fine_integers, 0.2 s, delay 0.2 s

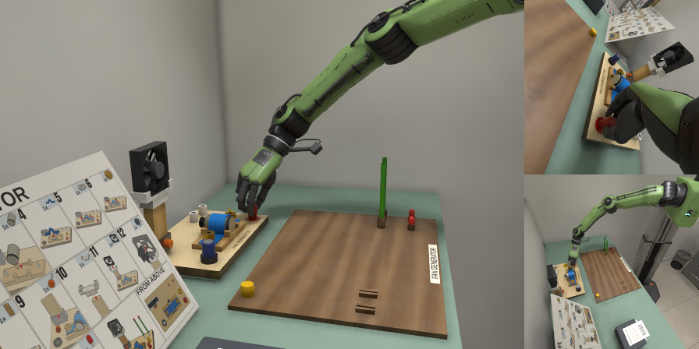R 170 -741 54, 1 -30 -95, 100 1 0, 17, tips 15 30 124, 24 62 125, 6 63 125, -10 40 63. Base. Camera 1007 -65 428, -76 -59 -27, -60 80 -3
16971,-74115,5362,20441,20611,-3159,1669,1519,3049,12370,2383,6157,12470,650,6279,12482,-981,4021,6252,0,0,0

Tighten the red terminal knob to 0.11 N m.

16963,-74255,5447,26534,15745,-1235,117,1673,4631,11871,2239,5354,12177,565,5240,12166,-983,4145,5804,-5,0,-3
